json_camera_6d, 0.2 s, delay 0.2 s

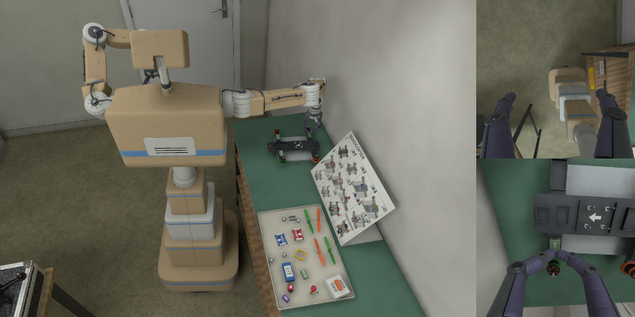R 389 -147 1741, 1 66 75, -100 7 -4, 0, tips 0 -8 145, 0 7 145. L -412 -348 1659, 1 66 75, 100 -1 0, 126, tips 0 75 146, 0 -74 147. Base. Camera 1293, -1 -66 -75
{"right": {"position": [0.389, -0.147, 1.741], "rotation": [0.076, 0.748, -0.660, -0.997, 0.066, -0.039], "gripper": 0.000, "thumb": [0.000, -0.008, 0.145], "index": [0.000, 0.007, 0.145]}, "left": {"position": [-0.412, -0.348, 1.659], "rotation": [-0.010, -0.752, 0.660, 1.000, -0.015, -0.002], "gripper": 0.126, "thumb": [0.000, 0.075, 0.146], "index": [0.000, -0.074, 0.147]}, "base": [0.000, 0.000, 0.000]}

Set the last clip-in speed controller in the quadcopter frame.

{"right": {"position": [0.363, -0.118, 1.694], "rotation": [0.076, 0.747, -0.660, -0.997, 0.065, -0.041], "gripper": 0.021, "thumb": [0.000, -0.019, 0.146], "index": [0.000, 0.018, 0.147]}, "left": {"position": [-0.412, -0.348, 1.660], "rotation": [-0.010, -0.751, 0.660, 1.000, -0.015, -0.002], "gripper": 0.126, "thumb": [0.000, 0.075, 0.146], "index": [0.000, -0.074, 0.147]}, "base": [0.000, 0.000, 0.001]}
